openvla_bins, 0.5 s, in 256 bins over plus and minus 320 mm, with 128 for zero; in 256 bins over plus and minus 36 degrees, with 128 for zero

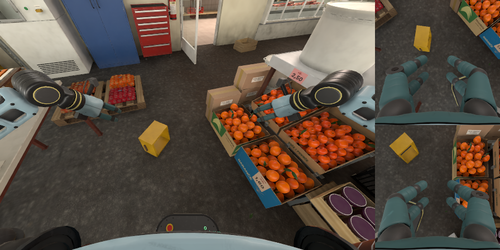R 310 -46 509, -18 18 97, 94 -26 22, 35, tips 19 -26 131, 19 26 131, -19 26 131, -19 -26 131. L -309 -46 508, 18 18 97, 94 26 -22, 35, tips 18 26 131, 19 -26 131, -19 -26 131, -19 26 131. Base. Head 0 50. Camera 1352, 0 -64 -77

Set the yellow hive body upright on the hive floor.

128 128 128 128 128 128 81 128 128 128 128 128 128 128 128 128 128 128 128 128 128 128 128 128 128 80 128 128 128 128 128 128 128 128 128 128 128 128 167 129 165 128 128
